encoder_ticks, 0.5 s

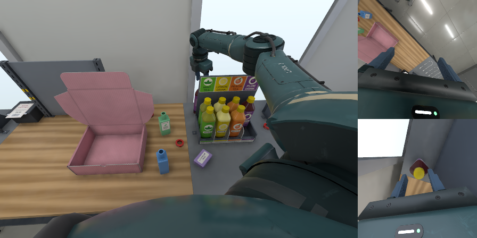R joints 89 47 -102 41 87 -81 -92, 565 -540 218, -2 -21 -98, -100 5 1, 52. L joints 168 33 -147 66 -38 116 -167, 381 337 664, 0 0 -100, 0 100 0, 110. Torso joints 495. Base. Head -36 46. Camera 94 -48 624, 56 -41 -72, -59 -81 0
3065,2583,883,2516,3040,1125,1003,52,3959,2418,378,2804,1616,3364,153,110,495,0,0,2048,1635,2569

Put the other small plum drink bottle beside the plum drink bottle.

3023,2582,891,2522,3036,1161,1018,52,3959,2418,378,2804,1616,3364,153,110,495,0,0,2048,1636,2569
